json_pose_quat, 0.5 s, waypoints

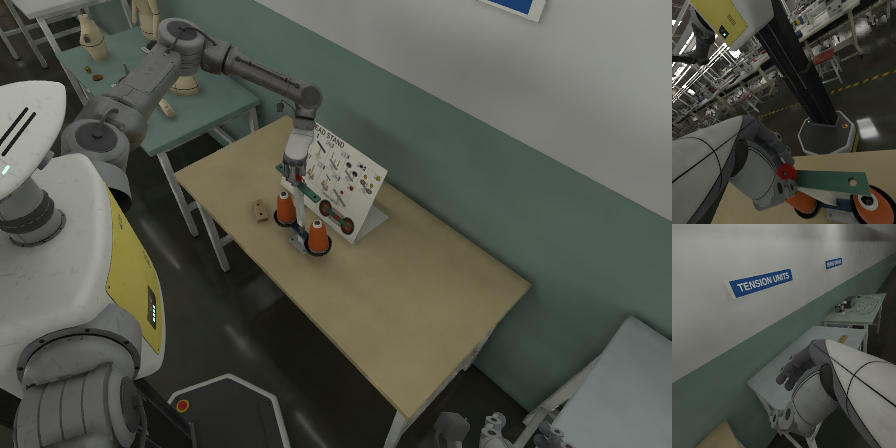R 565 -426 638, 51 57 -65, 74 -67 0, 36, tips 14 24 134, 26 77 136, 7 77 135, -11 43 71. L 509 425 326, 1 -1 -100, 59 80 0, 19, tips 15 -31 134, 27 -65 135, 7 -69 135, -11 -47 60. Base. Camera 307 -472 1192, 22 60 -77, 94 -35 0
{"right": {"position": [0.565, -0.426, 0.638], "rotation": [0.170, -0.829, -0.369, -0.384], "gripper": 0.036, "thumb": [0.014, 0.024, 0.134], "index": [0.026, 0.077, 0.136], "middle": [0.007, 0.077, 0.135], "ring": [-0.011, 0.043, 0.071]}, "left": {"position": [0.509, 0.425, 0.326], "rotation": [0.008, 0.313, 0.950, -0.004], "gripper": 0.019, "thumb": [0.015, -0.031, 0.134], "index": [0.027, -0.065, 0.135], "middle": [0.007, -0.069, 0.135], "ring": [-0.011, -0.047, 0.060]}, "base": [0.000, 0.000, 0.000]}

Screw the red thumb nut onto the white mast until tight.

{"right": {"position": [0.564, -0.427, 0.638], "middle": [0.007, 0.076, 0.135]}, "left": {"position": [0.511, 0.426, 0.328], "rotation": [0.004, 0.743, 0.669, 0.003], "gripper": 0.005, "thumb": [0.016, -0.067, 0.119], "index": [0.023, -0.049, 0.129], "middle": [0.006, -0.049, 0.125]}}
